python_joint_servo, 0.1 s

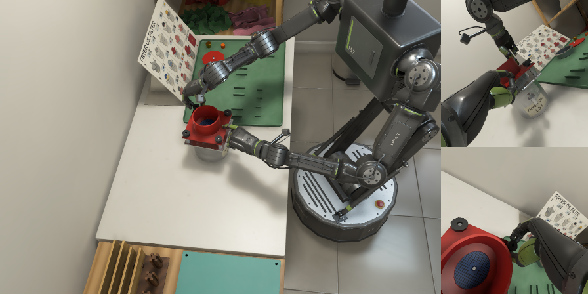R joints 54 17 -40 74 7 -100 70, 624 -229 926, 0 0 -100, 68 -73 0, 26, tips 12 26 124, 23 68 125, 7 67 125, -9 40 64, -21 40 58. L joints 36 19 -48 81 80 -30 -45, 551 -51 875, 28 -51 -81, -40 71 -58, 0, tips 33 -78 95, 29 -110 121, 5 -40 64, -10 -38 58, -22 -37 55. Torso joints 446. Base. Camera 823 773 2087, -15 -55 -82, -92 38 -9
right.servo_j([0.941, 0.303, -0.689, 1.299, 0.121, -1.747, 1.219])
right.gripper.move(0.026)
right.move_thumb(0.012, 0.026, 0.124)
right.move_index(0.023, 0.068, 0.125)
right.move_middle(0.007, 0.067, 0.125)
right.move_ring(-0.009, 0.040, 0.064)
right.move_little(-0.021, 0.040, 0.058)
left.servo_j([0.631, 0.329, -0.831, 1.410, 1.401, -0.522, -0.779])
left.gripper.move(0.000)
left.move_thumb(0.033, -0.078, 0.095)
left.move_index(0.029, -0.110, 0.121)
left.move_middle(0.005, -0.040, 0.064)
left.move_ring(-0.010, -0.038, 0.058)
left.move_little(-0.022, -0.037, 0.055)
torso.move(0.446)
base.move(0.000, 0.000, 0.000)

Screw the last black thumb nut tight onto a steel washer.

right.servo_j([0.943, 0.302, -0.692, 1.297, 0.120, -1.747, 1.219])
right.move_thumb(0.013, 0.027, 0.124)
left.servo_j([0.633, 0.330, -0.837, 1.405, 1.390, -0.527, -0.771])
left.move_index(0.028, -0.102, 0.124)
left.move_little(-0.022, -0.038, 0.055)
